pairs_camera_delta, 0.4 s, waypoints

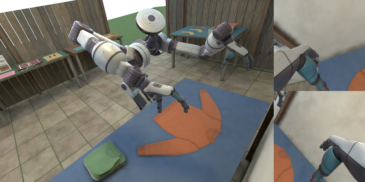R 174 89 717, 43 86 28, 76 -17 -63, 119, tips 21 -14 152, 30 130 154, 6 130 155. L 654 -159 961, 15 82 56, -83 -20 52, 119, tips 22 14 152, 30 -130 154, 6 -130 154. Base. Camera 828, -15 -82 -56

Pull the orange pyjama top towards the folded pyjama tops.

R: position x=+18 y=+47 z=-22 rotation rx=-8.7 ry=+6.9 rz=+1.8 thumb thumb_x=+0 thumb_y=+0 thumb_z=+0 index index_x=+0 index_y=+0 index_z=+0 middle middle_x=+0 middle_y=+0 middle_z=+0 | L: position x=+0 y=+0 z=+0 | base forward=+0 left=+0 turn_left=+0.0
